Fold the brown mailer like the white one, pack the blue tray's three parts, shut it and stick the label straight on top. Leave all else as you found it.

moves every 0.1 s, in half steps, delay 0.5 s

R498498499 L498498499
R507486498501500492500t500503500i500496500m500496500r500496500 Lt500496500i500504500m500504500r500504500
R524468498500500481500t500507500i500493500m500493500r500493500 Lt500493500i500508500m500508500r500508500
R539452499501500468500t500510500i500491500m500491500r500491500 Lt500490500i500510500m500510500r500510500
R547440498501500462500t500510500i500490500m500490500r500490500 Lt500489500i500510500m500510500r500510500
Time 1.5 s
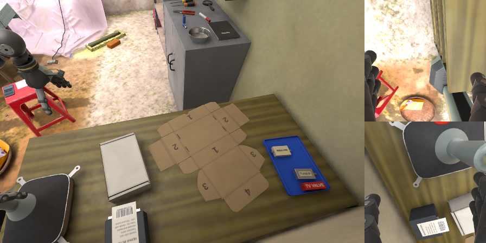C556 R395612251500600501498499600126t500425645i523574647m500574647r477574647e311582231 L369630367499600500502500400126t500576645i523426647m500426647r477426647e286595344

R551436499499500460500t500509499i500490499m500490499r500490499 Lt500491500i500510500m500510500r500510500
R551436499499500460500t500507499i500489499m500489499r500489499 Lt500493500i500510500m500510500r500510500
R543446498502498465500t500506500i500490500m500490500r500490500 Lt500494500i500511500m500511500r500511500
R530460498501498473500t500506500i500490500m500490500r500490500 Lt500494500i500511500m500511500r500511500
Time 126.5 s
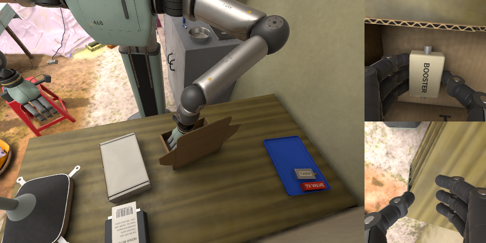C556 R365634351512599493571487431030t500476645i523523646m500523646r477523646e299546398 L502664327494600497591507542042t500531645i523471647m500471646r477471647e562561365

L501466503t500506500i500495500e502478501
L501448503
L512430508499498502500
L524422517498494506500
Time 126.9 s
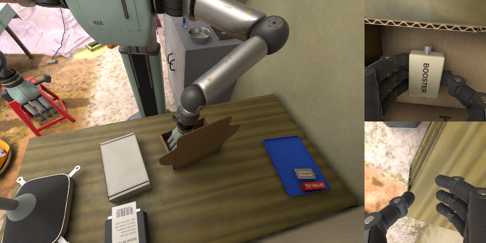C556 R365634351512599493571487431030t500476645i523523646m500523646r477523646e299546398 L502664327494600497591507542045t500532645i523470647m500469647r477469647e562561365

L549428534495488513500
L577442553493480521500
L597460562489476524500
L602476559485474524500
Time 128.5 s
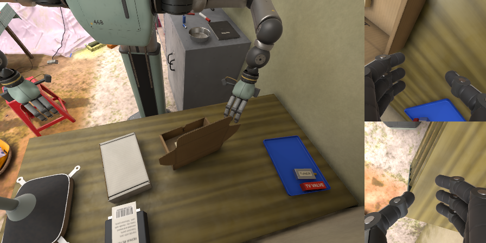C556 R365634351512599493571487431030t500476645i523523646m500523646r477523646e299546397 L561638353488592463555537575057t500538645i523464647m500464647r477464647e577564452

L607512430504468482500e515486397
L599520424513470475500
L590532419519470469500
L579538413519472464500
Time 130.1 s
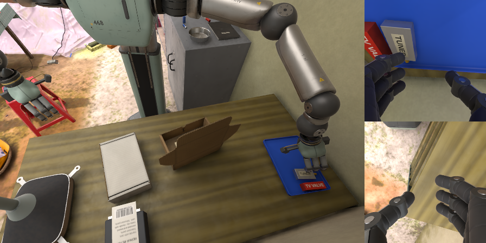C556 R365634351511599493571487431030t500476645i523523646m500523646r477523646e299546398 L629653309550586487506512599057t500538645i523464647m500464647r477464647e574560384

L507522492
L503516497
L499512502
hold
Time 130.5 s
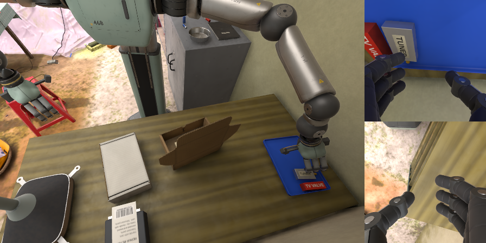C556 R365634351512599493571487431030t500476645i523523646m500523646r477523646e299546398 L629654308550586487506512599057t500538645i523464647m500464647r477464647e573560382

hold
hold
L494506511
L489502519
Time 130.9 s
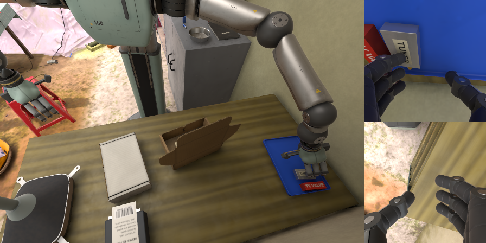C556 R365634351512599493571487431030t500476645i523523646m500523646r477523646e299546398 L631658306550586486506512599057t500538645i523464646m500464647r477464647e571563378

L479500535i500499501
L470500549i500501501
L466500556i500503501
L465502558i500504500
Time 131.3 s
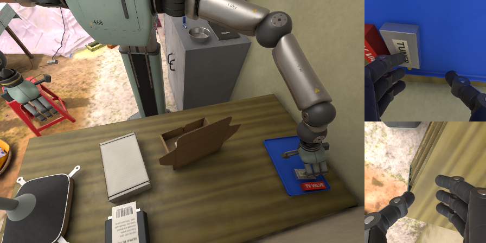C556 R365634351512599493571487431030t500476645i523523646m500523646r477523646e299546397 L631659306550586485506513599057t500538645i523464646m500464647r477464647e571563378

L462502559i500505500
L463500557i500505500
L468494550i500506500
L472486539502500505500
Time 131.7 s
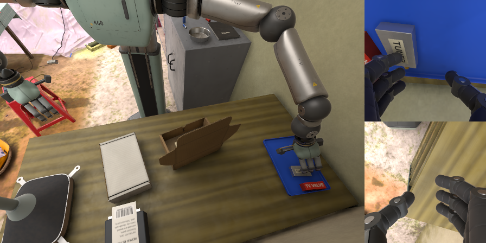C556 R365634351512599493571487431030t500476645i523523646m500523646r477523646e299546398 L627658312550586486506513599057t500538645i523460647m500464647r477464647e575561386

L472474513505500517500i500502499
L469466491510498533500i500499500
L461466473514496550500i500498500e486486438
L455474465517496559500i500498500e472484410
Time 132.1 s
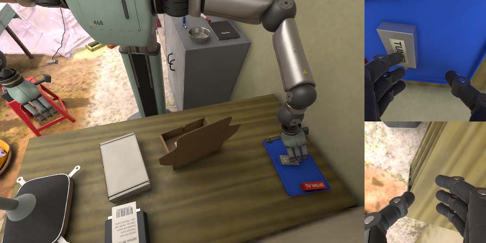C556 R365634351512599493571487431030t500476645i523523646m500523646r477523646e299546398 L620658323550585486506513599057t500538645i523461647m500464647r477464647e580560399

L461480467514496551500
L472484477508496537500
L482490491505498521500
hold
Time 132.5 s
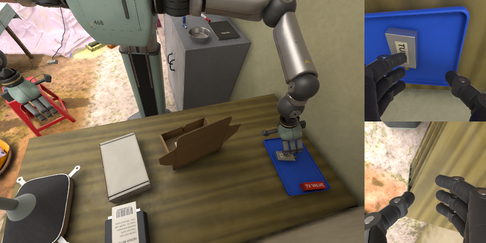C556 R365634351511599493571487431030t500476645i523523646m500523646r477523646e299546397 L614654327539592489504510599057t500538645i523466647m500464647r477464647e581559402

hold
hold
hold
hold
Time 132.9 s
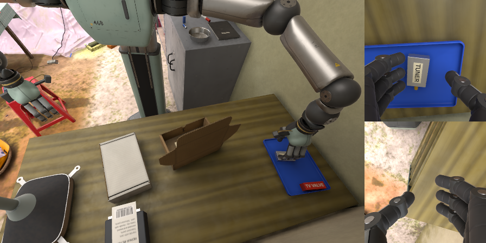C556 R365634351511599493571487431030t500476645i523523646m500523646r477523646e299546397 L605650320503600499500501600057t500538645i523464647m500464647r477464647e575557385

hold
L499498502
hold
hold
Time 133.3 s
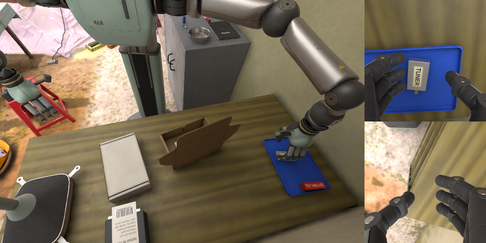C556 R365634351511599493571487431030t500476645i523523646m500523646r477523646e299546398 L604650320500600500499500600057t500538645i523464647m500464647r477464647e574557383

hold
L517508493499502496500
L536520487498506493500
L539532486499508491500
L534540489499506491500
L519540494500504494500
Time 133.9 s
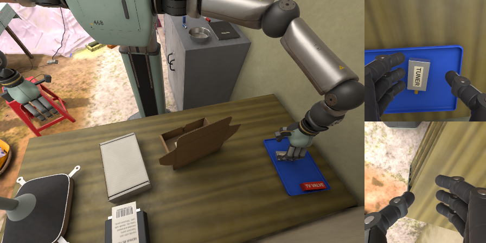C556 R365634351511599493571487431030t500476645i523523646m500523646r477523646e299546398 L604650320500600500499500600057t500538645i523464647m500464647r477464647e574557382

L506534500
L499524502499502497500
L499514504
L499504504
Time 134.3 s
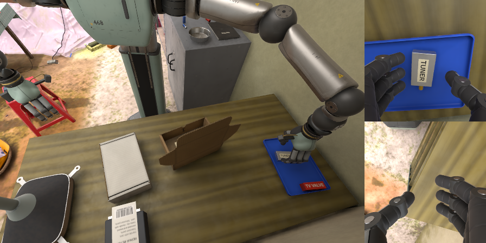C556 R365634351511599493571487431030t500476645i523523646m500523646r477523646e299546398 L611655317504600500503500600057t500538645i523464647m500464647r477464647e570559377

hold
hold
Lt500497500i500504500m500503500r500504500
Lt500495500i500505500m500505500r500505500
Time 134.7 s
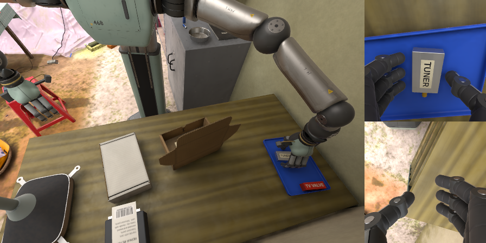C556 R365634351511599493571487431030t500476645i523523646m500523646r477523646e299546398 L614663316507600500505500600057t500538645i523464647m500464647r477464647e567564372

Li500505500m500505500r500505500
Lt500495500i500505500m500505500r500505500
Lt500495500i500505500m500505500r500506500
Lt500495500i500505500m500505500r500506500
Lt500495500i500505500m500505500r500506500
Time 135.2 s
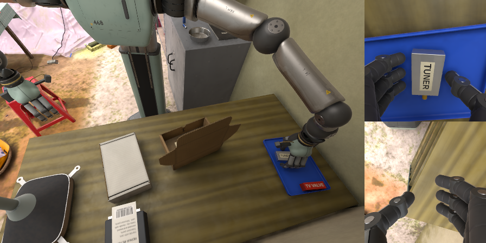C556 R365634351512599493571487431030t500476645i523523646m500523646r477523646e299546398 L614664316507600500505500600053t500536645i523466647m500466647r477466647e567565373

Lt500495500i500505500m500505500r500506500
Lt500500499i500502500m500501500r500501500
Lt500495498i500502499m500502499r500503498
Lt500489497i500504499m500504499r500505498
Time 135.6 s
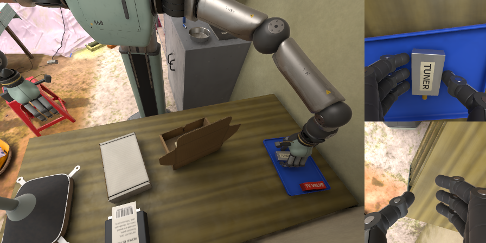C556 R365634351511599493571487431030t500476645i523523646m500523646r477523646e299546398 L614664316507600500505500600042t500531645i523471647m500472647r477473647e567565373

Lt500485496i500506498m500506498r500507498
hold
Li500507499
L497496501t500487497m500506499
hold
L497494501
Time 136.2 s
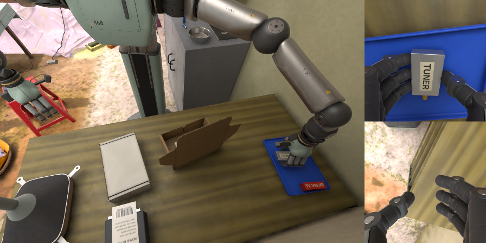C556 R365634351511599493571487431030t500476645i523523646m500523646r477523646e299546398 L614664316507600500505500600038t500530645i523473647m500474647r477475646e567565373

L497490503
L496476505
L495456507499500502500
L487446519494504506500
L470444536485512512500
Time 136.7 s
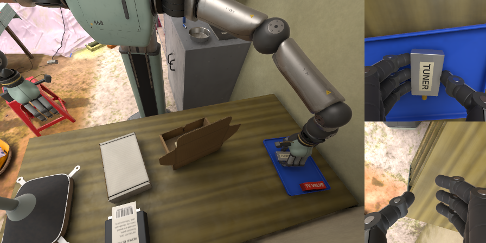C556 R365634351511599493571487431030t500476645i523523646m500523646r477523646e299546398 L614664316507600500505500600038t500529645i523473647m500474646r477475647e567565372

L457446557476518519500
L443458571469524523500
L432466580464528525500
L415466580465530522500
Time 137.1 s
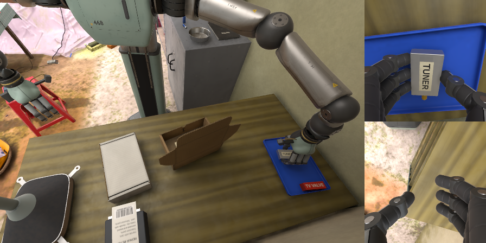C556 R365634351511599493571487431030t500476645i523523646m500523646r477523646e299546398 L613658317506600499506501600038t500529645i523473647m500474647r477474647e569562375

L401466576471532515500
L391468570481536506500
L384468565488536498500e485510592
L380470557491534495500e482512574
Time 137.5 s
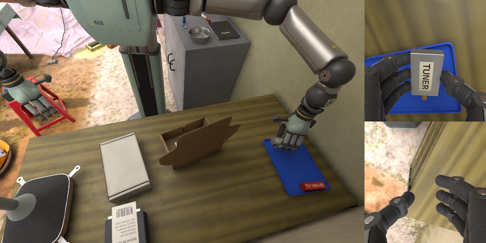C556 R365634351511599493571487431030t500476645i523523646m500523646r477523646e299546398 L603648329491598480519521596038t500529645i523473647m500474647r477474647e581558404

L378472550493534495500e485506554
L377478529497536497500e495500515
L375486505501538498500e509500469
L373492476507538492500
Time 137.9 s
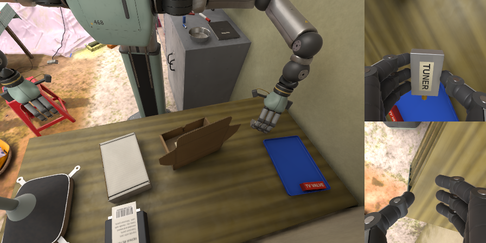C556 R365634351512599493571487431030t500476645i523523646m500523646r477523646e299546398 L581641344478592467539540583038t500529645i523473647m500474647r477474647e582559436

L376500461514536479500
L391508455516532472500
L410516455516528467500
L425520459515524465500
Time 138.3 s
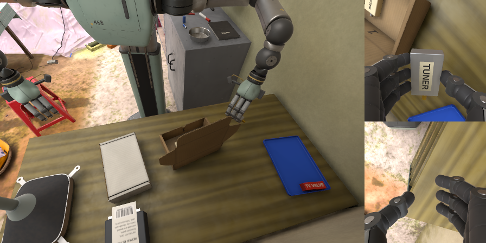C556 R365634351512599493571487431030t500476645i523523646m500523646r477523646e299546397 L555636352473591469561541568038t500529645i523473647m500474647r477474647e579561448

Re500500500 L441524462511520468500e452486330
L457524466507516475500e445482368
L478512479503510484500
hold
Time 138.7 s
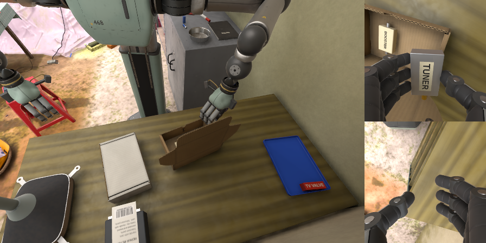C556 R365634351511599493571487431030t500476645i523523646m500523646r477523646e299546397 L530637343482597485581523553038t500529645i523473647m500474647r477474647e583557420

hold
hold
hold
hold
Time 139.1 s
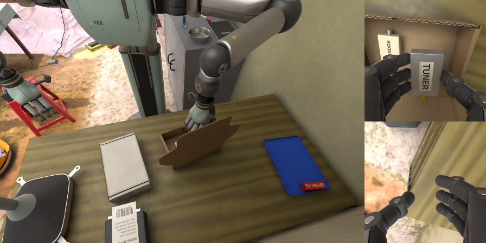C556 R365634351512599493571487431030t500476645i523523646m500523646r477523646e299546397 L519642335502600493591501542038t500529645i523473647m500474647r477474647e574554384

L500522500
Re501502498 L499544502e493502489
L501562503e491506484
L500570500
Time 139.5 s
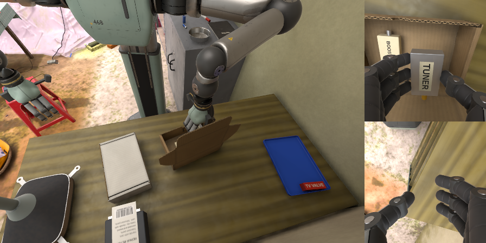C556 R365634351512599493571487431030t500476645i523523646m500523646r477523646e299546398 L519643335503600494591500542038t500529645i523473647m500474647r477474647e573554381

L499568502
L499550502
L501532503
L499514502
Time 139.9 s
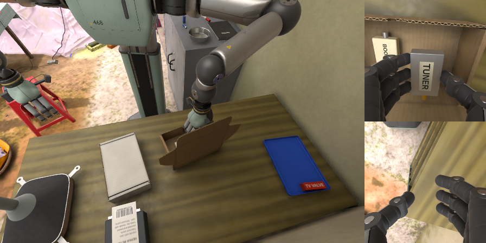C556 R365634351512599493571487431030t500476645i523523646m500523646r477523646e299546398 L519649335503600494591500542038t500529645i523473647m500474647r477474647e572555380

L499504504
hold
hold
hold
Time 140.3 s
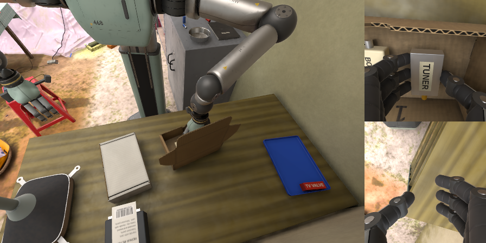C556 R365634351512599493571487431030t500476645i523523646m500523646r477523646e299546398 L519663335503600494591500542038t500529645i523473647m500474647r477474647e571559377

Lt500494499i500504499m500504499r500504499
Lt500499500i500501500m500501500r500501500
Lt500501500i500499500m500499500r500499500
hold
Lt500500499i500498500m500498500r500499500
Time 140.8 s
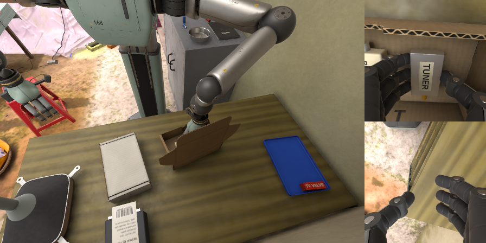C556 R365634351512599493571487431030t500476645i523523646m500523646r477523646e299546398 L519664335503600494591500542038t500529645i523473647m500474647r477474647e571559377

Lt500501500i500498500r500498500
Lt500505500i500494500m500495500r500495500
Lt500507500i500491500m500494500r500493500
Lt500508500i500491500
Li500493500m500497500
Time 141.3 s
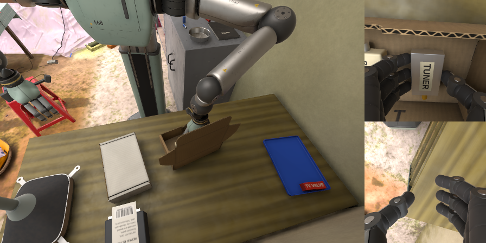C556 R365634351512599493571487431030t500476645i523523646m500523646r477523646e299546398 L519664335503600494591500542041t500531645i523472647m500473647r477473647e571559377

Lt500505500
hold
Lt500501500i500499500
Lt500498500i500501500m500501500
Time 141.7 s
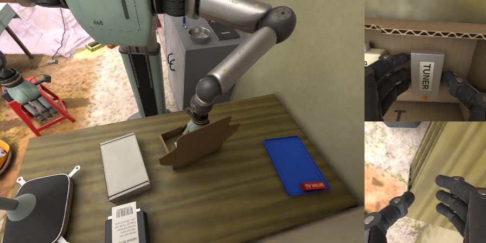C556 R365634351512599493571487431030t500476645i523523646m500523646r477523646e299546398 L519664335503600494591500542050t500535645i523467647m500468647r477468647e571559377

Lt500493500i500503500m500503500r500503500
Lt500488498i500506499m500505499r500506499
L499492502t500486498i500508499m500506499r500506499
L499482502t500502500i500501500m500497500r500497500
L499464502t500506501i500498501
L499442504
